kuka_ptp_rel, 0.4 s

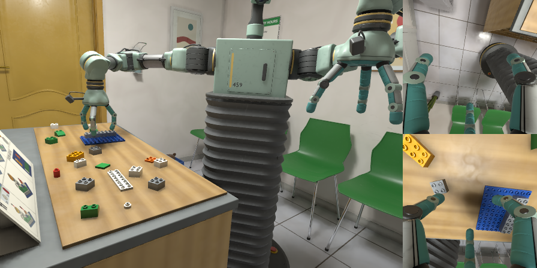R joints 94 107 -101 117 -126 102 -46, 241 -557 84, -1 0 -100, -91 -41 0, 97, tips 0 -61 147, 47 27 147, -47 27 147. L joints 104 44 -87 102 -121 124 -73, 482 226 250, 0 0 -100, 0 -100 0, 142, tips 0 82 147, 71 -41 147, -71 -41 147. Torso joints 340. Base. Camera 1025 23 298, -95 -20 -23, -22 97 6

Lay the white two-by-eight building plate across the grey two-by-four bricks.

R: PTP_REL {A1 0.46, A2 -15.49, A3 -1.98, A4 2.05, A5 1.44, A6 -2.78, A7 42.37}
R: GRIP(65.9)
R: SET_thumb({thumb_x 0.0, thumb_y 10.4, thumb_z 0.0})
R: SET_index({index_x -11.2, index_y -6.4, index_z -8.9})
R: SET_middle({middle_x 11.0, middle_y -6.2, middle_z -8.8})
L: PTP_REL {A1 0.04, A2 0.02, A3 0.02, A4 0.10, A5 0.01, A6 0.03, A7 0.06}
